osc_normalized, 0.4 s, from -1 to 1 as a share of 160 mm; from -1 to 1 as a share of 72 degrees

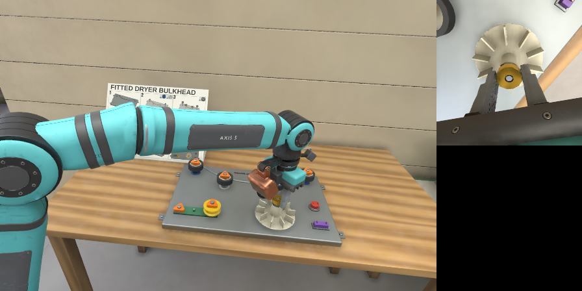R 625 -469 89, 0 0 -100, -45 -90 0, 33. Camera 29 -547 595, 78 36 -50, 44 -90 4

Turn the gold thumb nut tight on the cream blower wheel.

[0.000, -0.001, 0.000, 0.000, 0.000, 0.000, 0.17]
